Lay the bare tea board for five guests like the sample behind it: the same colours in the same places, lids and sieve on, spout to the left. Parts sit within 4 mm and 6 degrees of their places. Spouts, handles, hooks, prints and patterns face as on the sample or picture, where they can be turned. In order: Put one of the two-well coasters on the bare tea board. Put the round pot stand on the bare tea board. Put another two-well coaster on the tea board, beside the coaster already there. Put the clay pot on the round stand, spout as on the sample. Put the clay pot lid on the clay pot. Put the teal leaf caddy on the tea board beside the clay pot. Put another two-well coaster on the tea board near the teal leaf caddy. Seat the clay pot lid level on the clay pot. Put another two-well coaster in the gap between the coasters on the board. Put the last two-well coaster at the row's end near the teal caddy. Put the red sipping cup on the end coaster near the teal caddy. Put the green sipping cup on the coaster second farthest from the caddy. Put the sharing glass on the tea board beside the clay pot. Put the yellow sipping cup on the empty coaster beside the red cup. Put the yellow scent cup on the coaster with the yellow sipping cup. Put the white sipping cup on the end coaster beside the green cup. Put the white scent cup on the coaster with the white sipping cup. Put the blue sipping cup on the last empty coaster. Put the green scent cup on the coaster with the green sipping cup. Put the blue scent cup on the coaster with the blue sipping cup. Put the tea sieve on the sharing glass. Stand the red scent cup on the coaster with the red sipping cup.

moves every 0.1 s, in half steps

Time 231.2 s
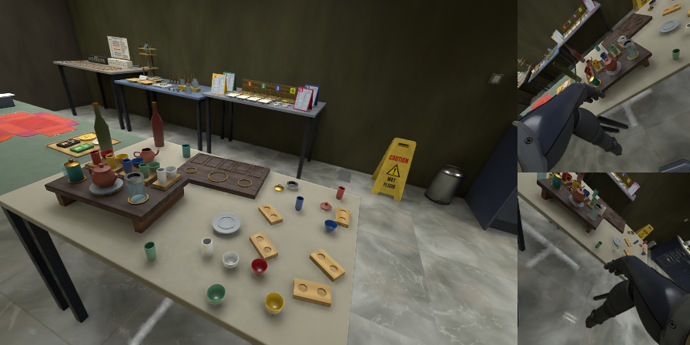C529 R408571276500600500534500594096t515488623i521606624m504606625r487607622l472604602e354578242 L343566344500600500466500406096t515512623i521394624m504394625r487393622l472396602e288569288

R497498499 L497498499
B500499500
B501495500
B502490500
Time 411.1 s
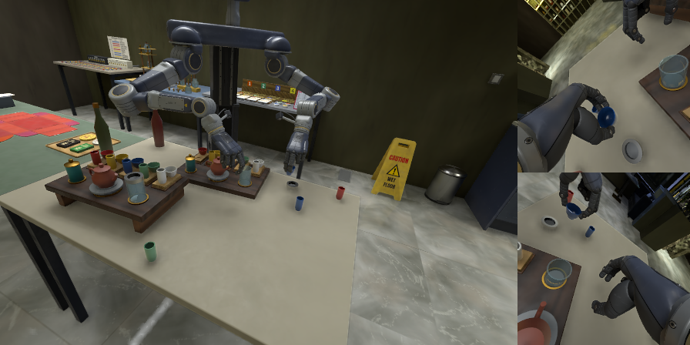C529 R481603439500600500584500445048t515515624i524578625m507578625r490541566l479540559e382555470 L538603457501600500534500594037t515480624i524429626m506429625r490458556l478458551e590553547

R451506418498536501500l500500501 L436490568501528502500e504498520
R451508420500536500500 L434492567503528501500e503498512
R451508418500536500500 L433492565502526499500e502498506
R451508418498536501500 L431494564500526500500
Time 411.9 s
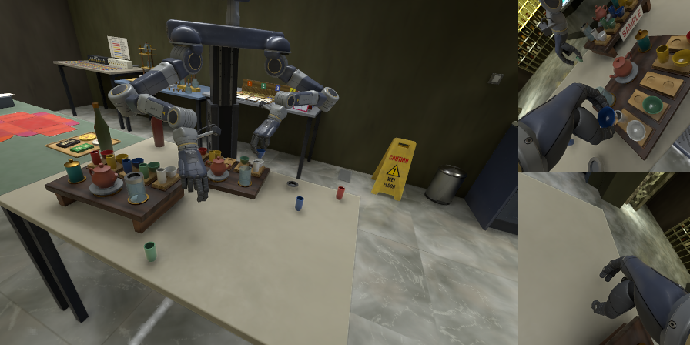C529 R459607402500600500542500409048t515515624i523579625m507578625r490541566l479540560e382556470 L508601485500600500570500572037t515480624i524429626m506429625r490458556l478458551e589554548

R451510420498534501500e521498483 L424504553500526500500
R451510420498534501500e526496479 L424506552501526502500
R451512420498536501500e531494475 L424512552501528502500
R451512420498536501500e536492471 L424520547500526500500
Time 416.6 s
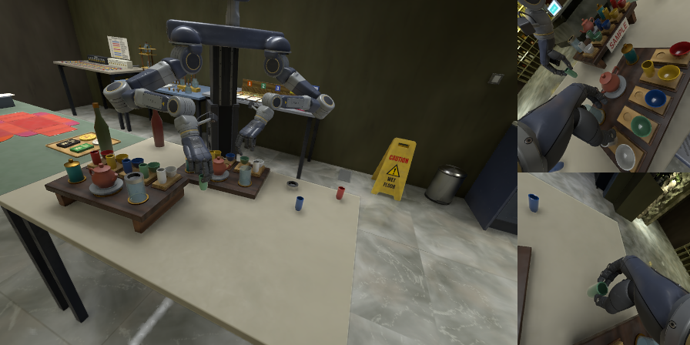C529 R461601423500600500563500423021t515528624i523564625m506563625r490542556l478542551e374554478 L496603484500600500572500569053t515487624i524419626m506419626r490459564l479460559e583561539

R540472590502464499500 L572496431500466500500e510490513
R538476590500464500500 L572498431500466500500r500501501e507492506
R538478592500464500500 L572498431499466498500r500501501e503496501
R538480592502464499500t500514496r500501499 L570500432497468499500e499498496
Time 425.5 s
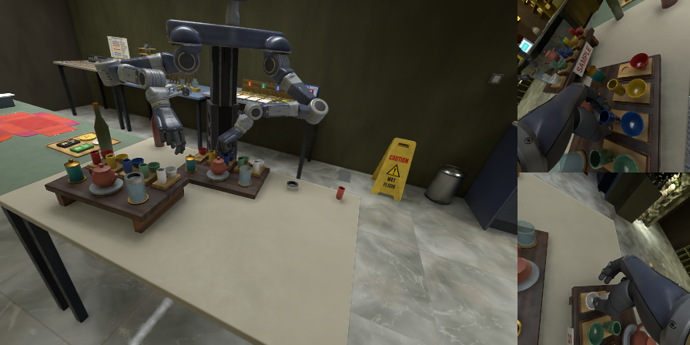C529 R434585438500600500563500422035t515522624i523572625m507572625r490540566l478539559e354538504 L472616493501600497593500536021t514472624i524437625m506436625r490457556l478458551e572564522

hold
L501500504
hold
Rt500495500i500505500m500505500 Lt500494499i499501500m500504499
Rt500487500i500513500m500513500 Lt500498500i500501500m500501500
Rt500483500i500517500m500517500 Lt500501500i500499500m500499500
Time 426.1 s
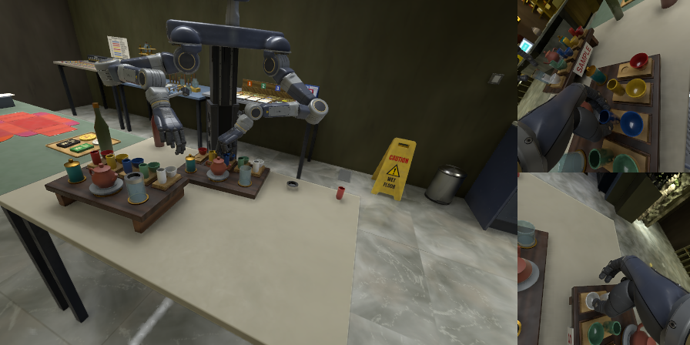C529 R434585438500600500563500422041t515519624i524575625m507575625r490540566l478539559e354538504 L472616493501600497593501536022t514473624i524437625m506436626r490457556l478458551e572564522

L501498502t500502500i500498500m500498500
L501494502t500503500i500496500m500497500
L506474500503496501500t500504500i500496500m500496500
R506500504 L519454495505492502500t500511500i500488500m500488500r500502504l500502504
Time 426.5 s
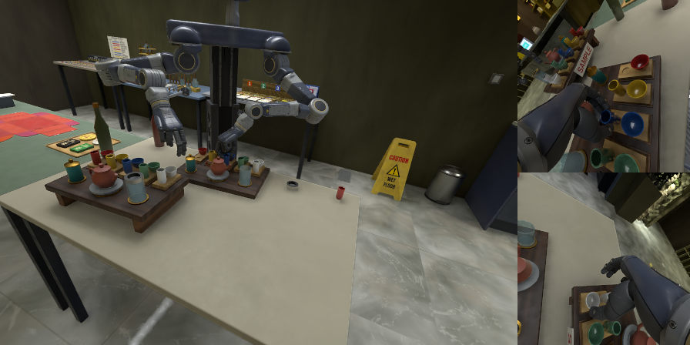C529 R434585438500600500563500422071t515504624i524590625m507590625r490540566l478539559e354538504 L472615493501600497593500537028t514475624i524434625m506433626r490457556l478458551e572563521

R527504509500498500500 L552456484504486500500t501509500i500489500l500501503
R554512517500496500500 L583466476503480501500r500502507l501502506
R580518524500494500500e526518436 L599480472503476501500
R597520528500490500500 L603490472500476500500r500500504l500501504
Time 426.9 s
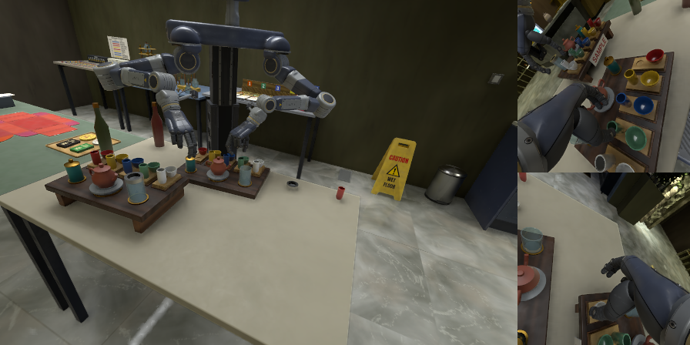C529 R445588441500600500565500424071t515504624i524590625m507590625r490540566l478539559e357541496 L488606488499600500586500550048t515485624i524422625m506422626r490460563l479461557e583556531

R602522529500488500500 L602496470500478500500r500500502l500500502
R602522529500488500500 L602498469500476500500r500500502e536466565
R600522530498488501500 L602500469499476498500
R600524530498488501500 L602502470499476498500
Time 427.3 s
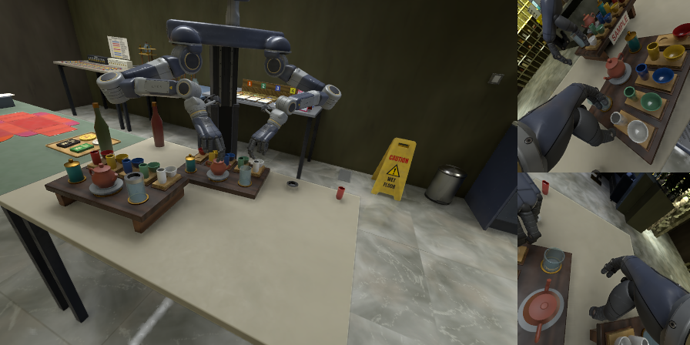C529 R467593447500600500572500431071t515504624i524590625m507590625r490540566l478539559e370549478 L511605480500600500576500565049t515485624i524422625m506422626r490460565l479461559e591550546

R600524530500488500500e586530430 L600504471500476500500
R600522530500488500500e589524437 L600504471500476500500
R600522530499488498500e595526447 L602506469500476500500
R600524530499488498500e596524456 L600506469500476500500
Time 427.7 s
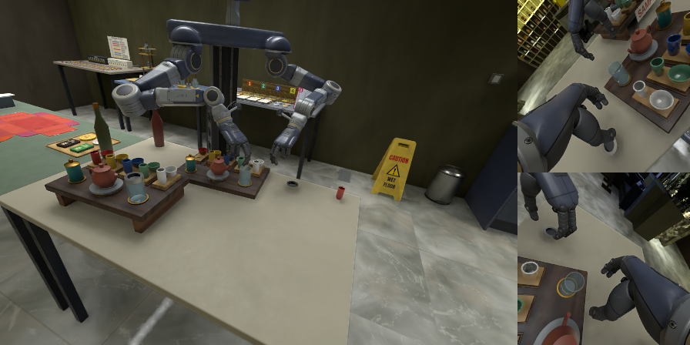C529 R490598453500600500578500438071t515504624i524590625m507590625r490540566l478539559e391555463 L534607473499600500562500578049t515485624i524422625m506422626r490460565l479461559e594547557

R600524530499488498500e600520465 L600506469499476498500
R600524530499488498500e599516474 L600506469499476498500
R600526530500488500500e600514480 L598508470500476500500
R597528528499488498500e598510487 L598508470500476500500
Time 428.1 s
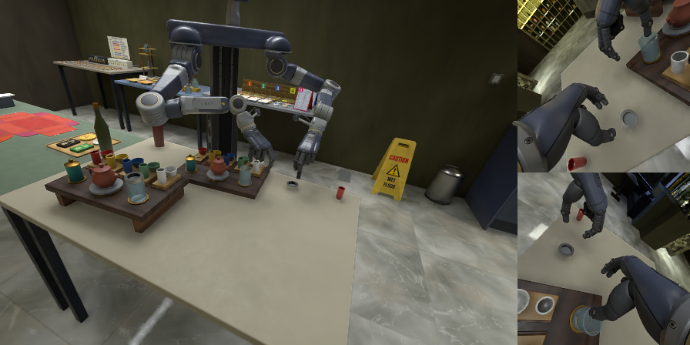C529 R512604459499600500584501445071t515504624i524590625m507590625r490540566l478539559e413558457 L556608466499600500547500588049t515485624i524422625m506422626r490460565l479461559e594546561

R596530527499488498500e593508496 L600510469499476498500
R595532527499488498500e593506502 L598510470499478498500
R593538528499488498500e592504509 L596512471500478500500
R589542525499490498500e586504516 L596514471500476500500
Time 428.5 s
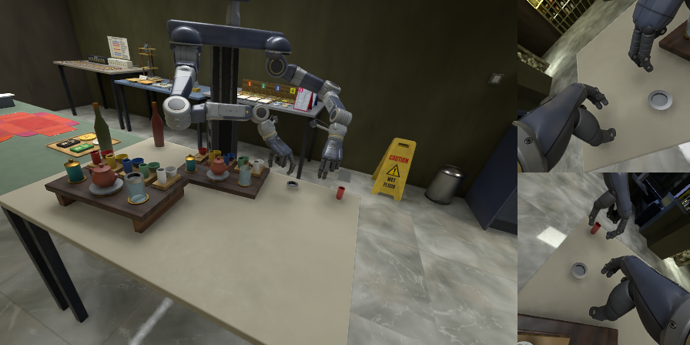C529 R534612465499600500588501453071t515504624i524590625m507590625r490540566l478539559e434560457 L579611459499600500531500595049t515485624i524422625m506422626r490460565l479461559e594547560

R577546521499490498500e575506520 L588514472499478498500
R560548517499490498500e558508522 L572516476499482498500
R537544511e537510518 L550520485499486498500
R517536504499496498500 L529520491499492498500
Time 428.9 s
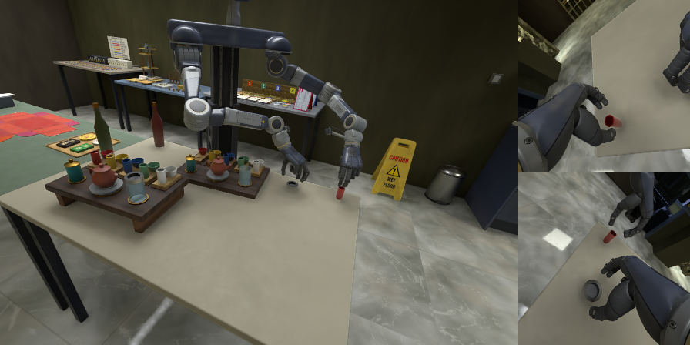C529 R548622469499600500591501459071t515504624i524590625m507590625r490540566l478539559e448561461 L595615454499600500518500598049t515485624i524422625m506422626r490460565l479461559e593549555

R504520500 L511512496
L502502499
hold
R496498501
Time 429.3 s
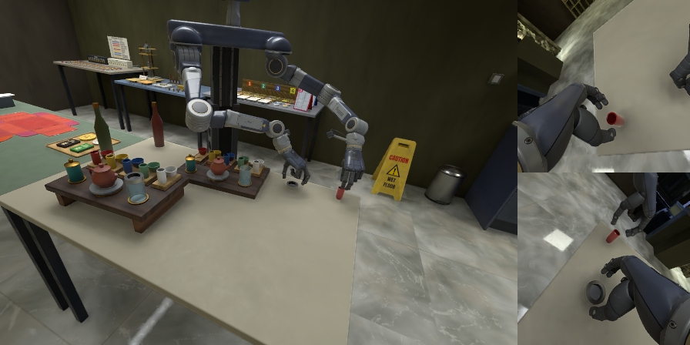C529 R549626469500600500592500460071t515504624i524590625m507590625r490540566l478539559e449562462 L598617453499600500516500599049t515485624i524422625m506422626r490460565l479461559e592550554

hold
hold
R496498500 L496498501
R493498498 L494496500
hold
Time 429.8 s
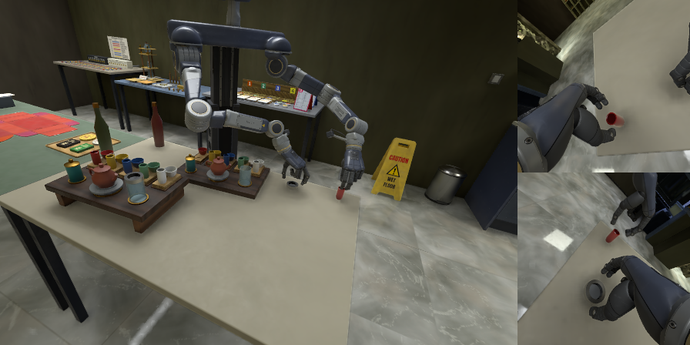C529 R549626468500600500591500460071t515504624i524590625m507590625r490540566l478539559e448562462 L597617453499600500516500599049t515485624i524422625m506422626r490460565l479461559e592550554

hold
hold
R501516502t500509500i500493500m500493500 L499520503t500493500i499507500m500508499
R500532500t500514500i500488500m500488500 L499540503t500488500i499512500m500513499
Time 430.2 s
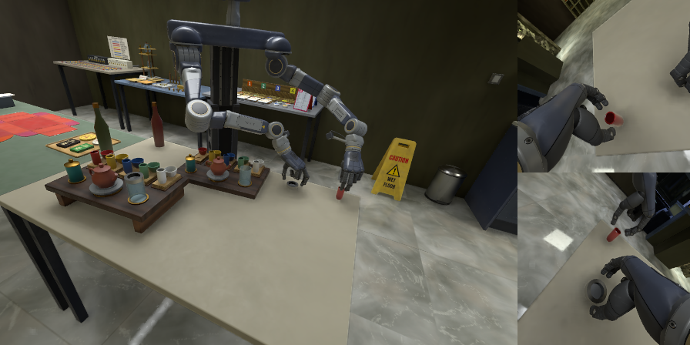C529 R549627468500600500591500460067t515506624i524588625m507588625r490540566l478539559e448563463 L598619453500600500516500599045t515484624i524424625m506424626r490460565l479461559e592551553

R500528500t500513500i500488500m500488500 L496536501t500489500i500512500m500513500
R498518501t500501500i500499500m500499500 L497520499t500490500i500510500m500510500
R497508503501500497500t500503500i500500499m500500499r500500499 Lt500492500i500505500m500505500
R496502501t501509499i500497500m500498499r500500497l501500498 Lt500501500i500501500m500501500
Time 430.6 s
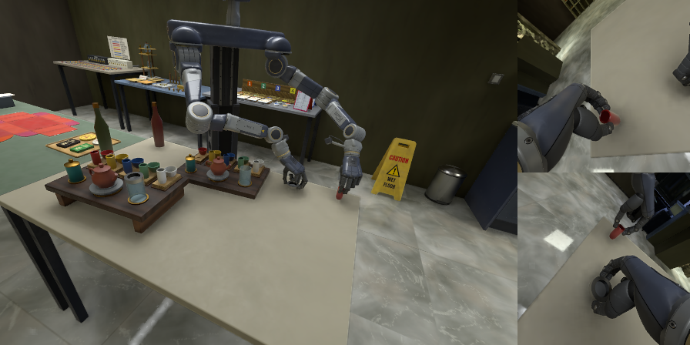C529 R549632469500600500591500460049t515516624i524580625m507580625r490540566l478539559e448565464 L597624453500600500516500599022t515473625i524436626m506436626r490460565l479461559e590554552

Rt501515498i500492500m500493499 Lt500495498i499502499m500502499r500500499l500500499
Rt501512498r500500497l501501497 Lt501489496i499505498m500505497r500500497l501500497
Rt501513498i499491499m499492499r500500497 Lt501487496m500506497
Rm499492499r500500497l500500498 Lt501487497i499507498m500507498r500500497l501499497
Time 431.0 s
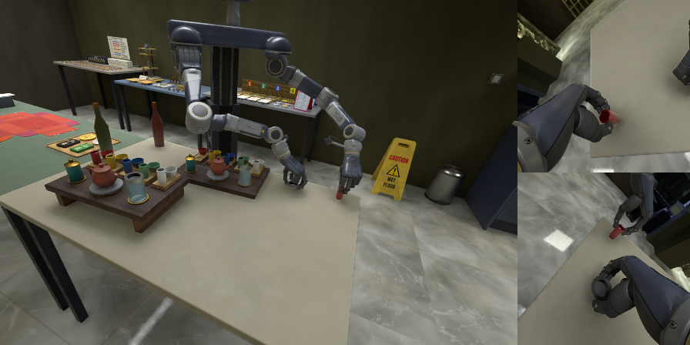C529 R549632468500600500591500460045t515518624i524578626m506578625r490540562l479540556e448565464 L598624453499600500516500599021t515472624i524436625m506437625r490460563l479461556e590554552

R496494501t501514498r500500497l500500498 Lr500500497
R489472500500502500500l500500498 Ll500500498
R476448499500504500500r500501497l500501498e480482482 Lr500500497l500500498
R450436494500508500500e456482474
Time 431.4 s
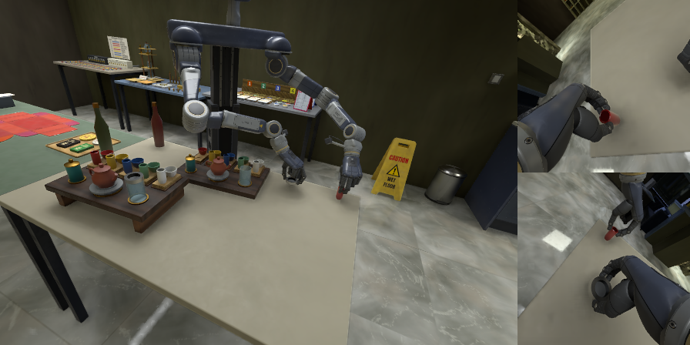C529 R545624468500600500591500458045t515517624i524578625m506578625r490541558l478541553e446563462 L598624453499600500516500599021t515472624i524437625m506437625r491460559l479460554e590554552

R425432491500510500500r500501498l500501498 Lr499499497l500499498
R411434488500512500500
R407438487501514502500e421492484
R405442488501512502500t500514498r500501499e420488488 Lr500499499l500499499
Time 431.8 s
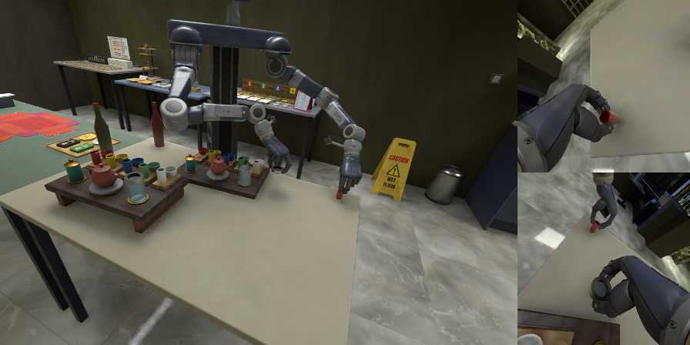C529 R529612465501600500587499450045t515517624i524578625m506578625r490541557l478542551e429562458 L597624453500600500516500599021t515472624i524437625m506437625r490459557l479459552e590554552

R403444489501512502500e418486494
R401450488501514502500e415486501
R401458488501512502500e413488508 Lr500499499
R407476487501510502500e414492517
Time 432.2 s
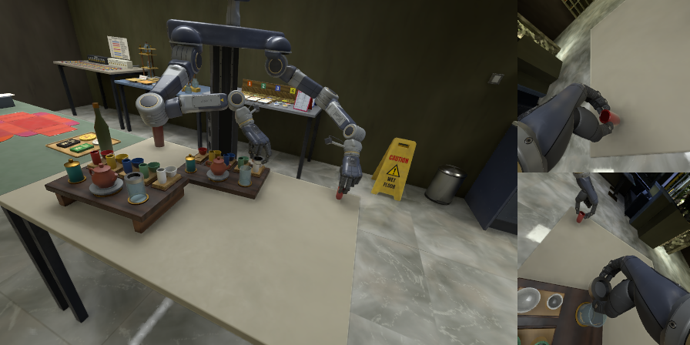C529 R505600462501600500581500441045t514517624i524578625m506578625r490542556l478542551e409559458 L597624453499600500516500599021t515472624i524437625m506437625r490458556l478458551e590554552

R418498489501510502500e421498524
R446520493500508500500e447506525
R476532499500504500500e475512518
R492522501e493508509
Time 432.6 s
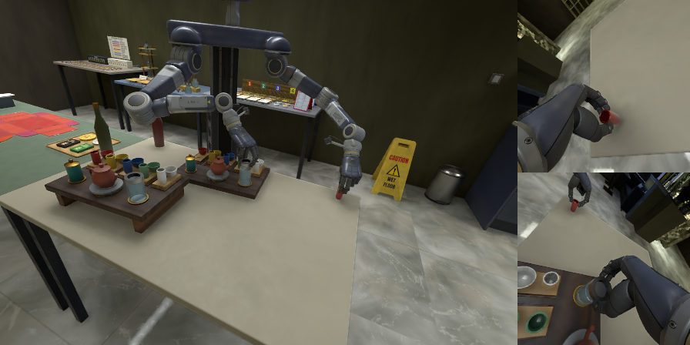C529 R496604461501600500578500437045t514517624i524578625m506578625r490542556l478542551e397561463 L597624453500600500516500599021t515472624i524437625m506437625r490458556l478458551e590554552

R498506501
hold
hold
R498502501
R500508500
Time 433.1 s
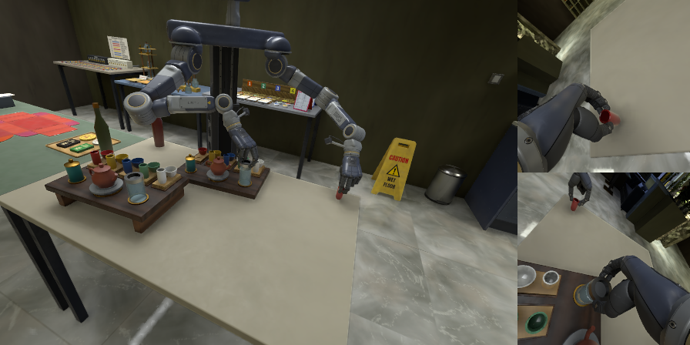C529 R495605461500600500578500437045t514517624i524578625m506578625r490542556l478542551e397561464 L597624453500600500516500599021t515472624i524437625m506437625r490458556l478458551e590554552

R500510500
R499510503
R499514503
R498514501
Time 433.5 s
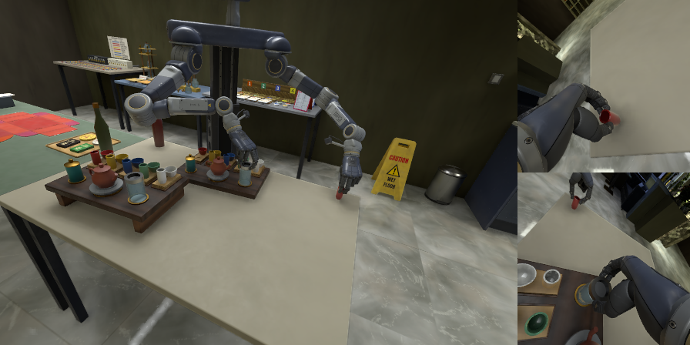C529 R496608461500600500578500438045t514517624i524578625m506578625r490542556l478542551e397562465 L597624453500600500516500599021t515472624i524437625m506437625r490458556l478458551e590554552

R498508501
hold
hold
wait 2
Rt501507499i500496499m500497499 L485478506500502500500
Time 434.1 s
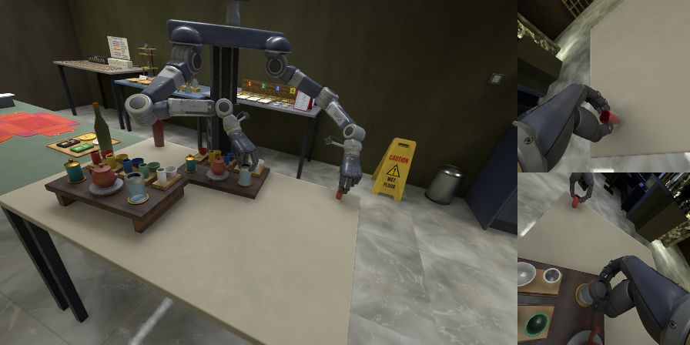C529 R496609461500600500578500437045t514517624i524578625m506578625r490542556l478542551e396563465 L597624453500600500516500599021t515472624i524437625m506437625r490458556l478458551e590554552

Rt500499500i500499500m500499500 L468458511500506500500e512476515
Rt500499500i500502500m500502500 L439454520500512500500e513472523
R496496501t500498500i500503500m500503500 L415460529500518500500e510478526
R496482501t500497500i500504500m500504500 L403466532500522500500
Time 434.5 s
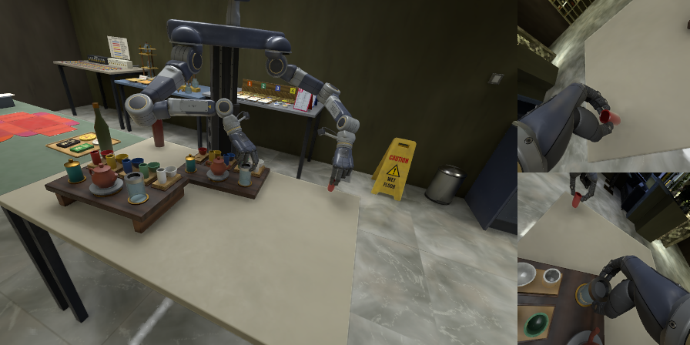C529 R496609461500600500578500437050t514515624i524580625m506580625r490542556l478542551e396562465 L585616457500600500524500597021t515472624i524437625m506437625r490458556l478458551e593549558

R496468500500502500500t500494500i500506500m500506500r500499502l500499501 L403470532500522500500
R477464490498504501500i500504500m500504500l500499504 L402472530500522500500
R453464478498508501500r500499506l500499503 L401474533500522500500e504488505
R440468472500510500500r500499504l501498503 L399474533501522502500e506486498
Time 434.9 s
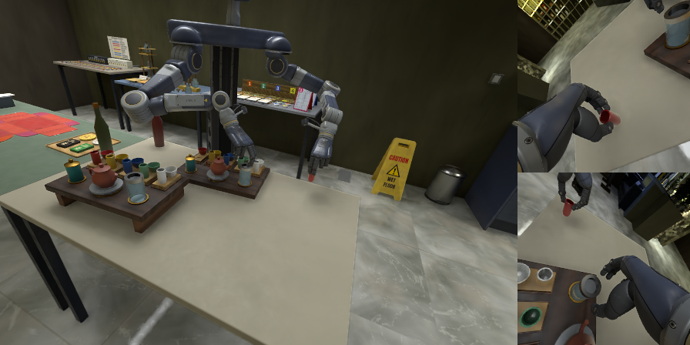C529 R491602458500600499576500435060t514510624i524585625m506585625r490541559l478540554e392559465 L564610464500600500541500591021t515472624i524437625m506437625r490458556l478458551e594547562

R435472472500510500500l501498503 L399474533501522502500e503490492
R433476471500510500500t501500500r500500502l501499503 L400474531500524500500e503492486
R434476470500510500500 L400476531500522500500e502494478
R434478470500510500500r500500502l500500502 L401478533501522502500e500498472
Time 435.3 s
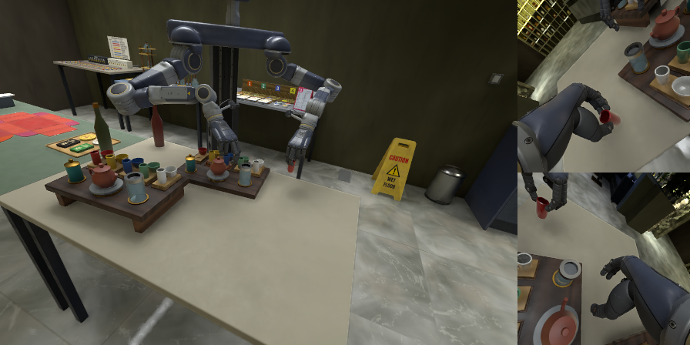C529 R476596451500600500570500429061t515509624i524585625m506585625r491540563l479539558e379554472 L541604471500600500556500583021t515472624i524437625m506437625r490458556l478458551e594545559

R434478470500510500500r500500502 L403478532501522502500e499498466
R434478470500512500500 L401476533500522500500
R433480471501512502500r500500502l500501501e454466537 L401476533500522500500t500487497i500505499
R433480471501510502500 L401478533500522500500
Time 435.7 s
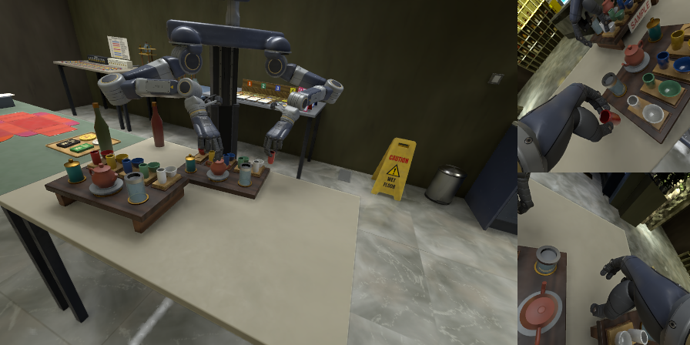C529 R462591444500600500564500423061t515509624i524585625m506585625r491540565l479539559e367548481 L520599478500600500569500572021t515472624i524437625m506437625r490458556l478458551e594545550

R434480470500510500500 L401480533500522500500
R434480470500510500500 L401482533501522502500
R434480470500510500500 L401482533501522502500
R440480474500510500500 L401484533500522500500e462508414
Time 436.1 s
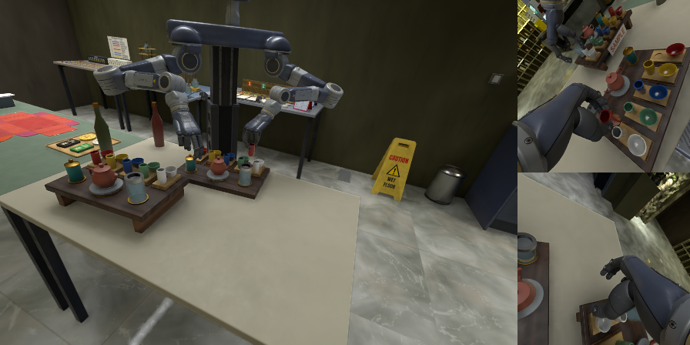C529 R447587437500600500558500419061t515509624i524585625m506585625r491540566l479539560e360543491 L498595484500600500580500560020t515472624i524437625m506437625r490458556l478458551e589547534

R447482476500508500500 L401486533500522500500e453504409
R455486479500506500500 L400488535501522502500
R464488486 L400490535499522503500
R480492493498502501500 L402496534498522501500
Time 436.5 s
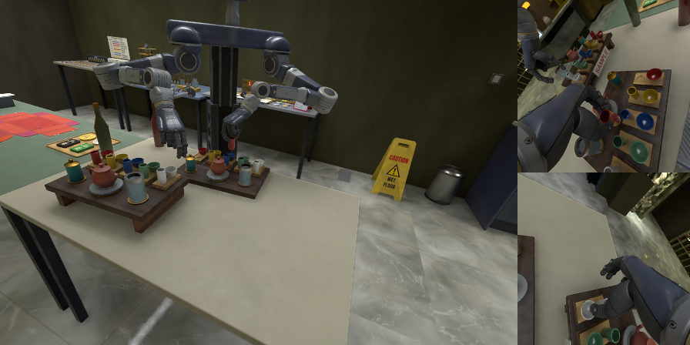C529 R436584432500600500554500416061t515509624i524585625m506585625r491540566l479539560e356540497 L475593491500600500589500545020t515472624i524437625m506437625r490458556l478458551e576550515

L402500534500522500500
L402506534500522500500e411506432
Re500492496 L404514534499522503500e410506445
L407528532499522503500
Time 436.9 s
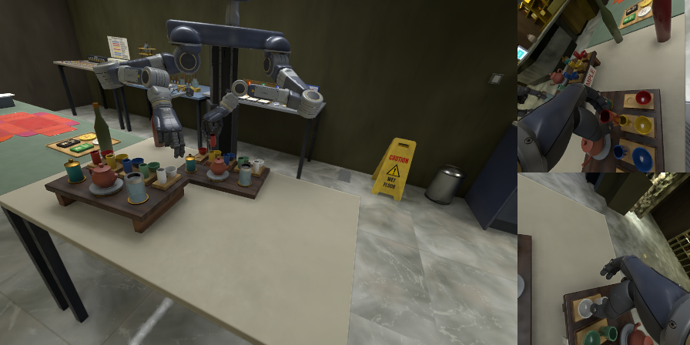C529 R436584431500600500554500416061t515509624i524585625m506585625r491540566l479539560e356539497 L453595498500600500596500529020t515472624i524437625m506437625r490458556l478458551e556551499

L415542529500522500500
L434554524500520500500
L457562517499516503500
L480556510499512503500
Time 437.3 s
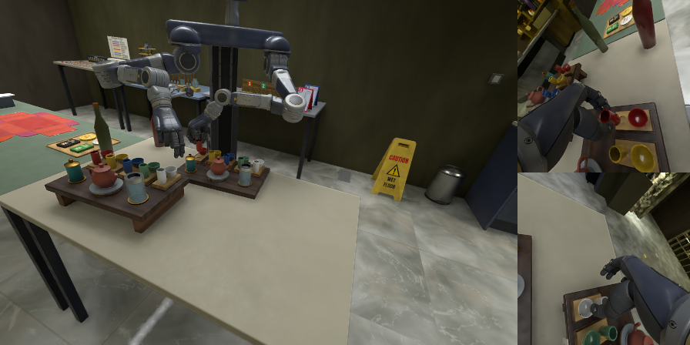C529 R435584432500600500554500416061t515509624i524585625m506585625r491540566l479539560e356539497 L438606503500600501599500514020t515472624i524437625m506437626r490458556l478458551e541557496

L493542505499508503500e493510505
L500522504
L501506502t502487497i498506498m500507497
L501500502
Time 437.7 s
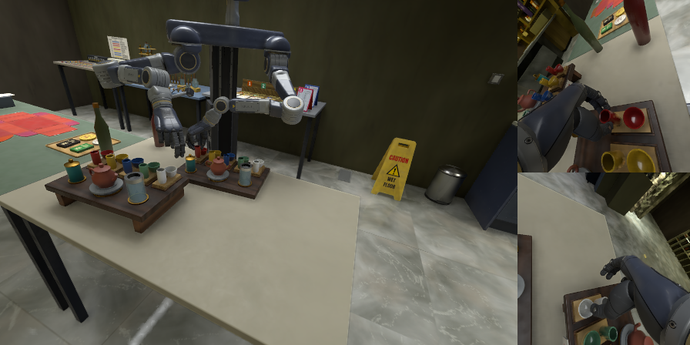C529 R436584432500600500554500416061t515509624i524585625m506585625r491540566l479539560e356538497 L437612503499600500599501511020t515472624i524437625m506437625r490458556l478458551e540558497

hold
hold
hold
R504498505 L503498503
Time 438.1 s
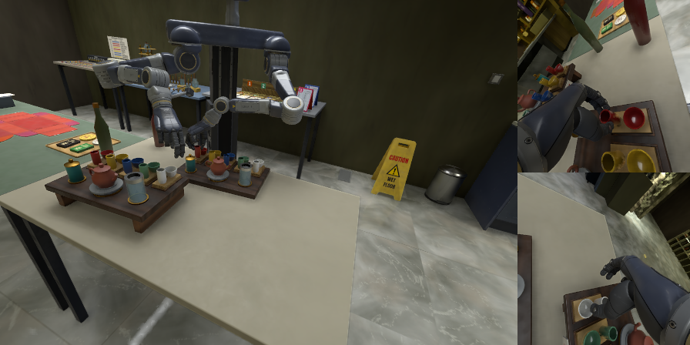C529 R436584432500600500554500416061t515509624i524585625m506585625r491540566l479539560e356539497 L437612503499600500599501511021t516472624i524437625m506437625r490458556l478458551e541558497

L504498505
R504498505
hold
hold
Lt500487496
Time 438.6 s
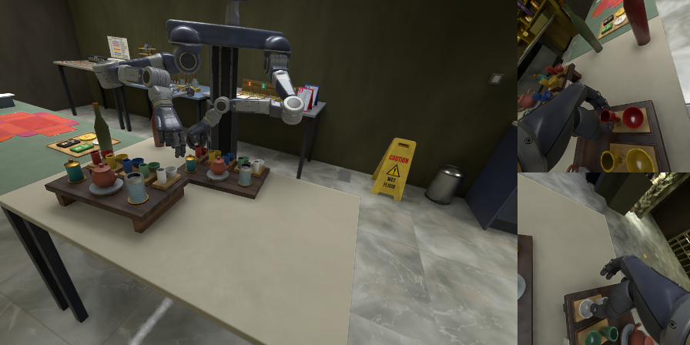C529 R436584432500600500554500416061t515509624i524585625m506585625r491540566l479539560e356539497 L437612504499600500599501511021t516472624i524437625m506437625r490458556l478458551e541558497

L503500501499500498500
L502502499497500499500
hold
L501502502498500501500
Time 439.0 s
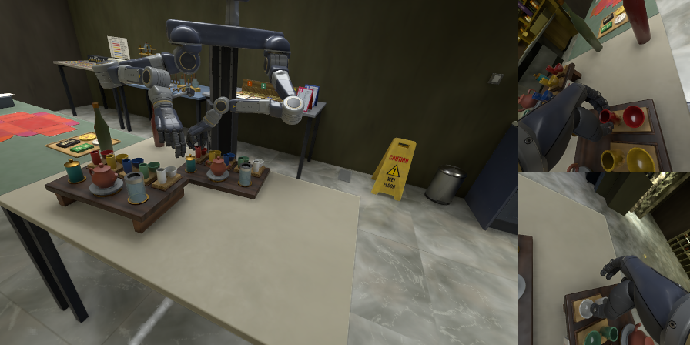C529 R436584432500600500554500416061t515509624i524585625m506585625r491540566l479539560e356539497 L437613503500600499599500511020t516472624i524437625m506437625r490458556l478458551e541558497

L501504502
L501508504
L501510504
L501510502
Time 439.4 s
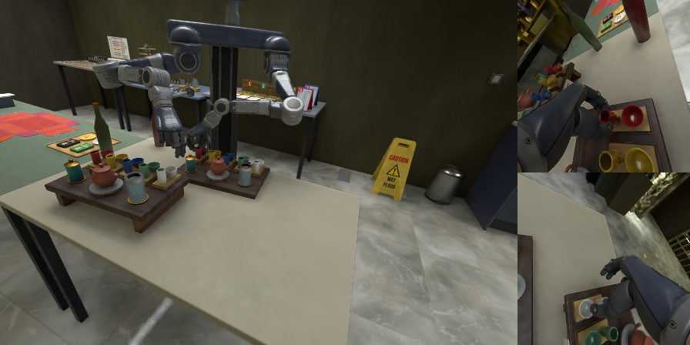C529 R436584432500600500554500416061t515509624i524585625m506585625r491540566l479539560e356539497 L437614503500600499599500511020t516472624i524437625m506437625r490458556l478458551e541559498

L501508502
hold
hold
Lt500490497i500504499m500505498
Lt500496499i500502499m500502499
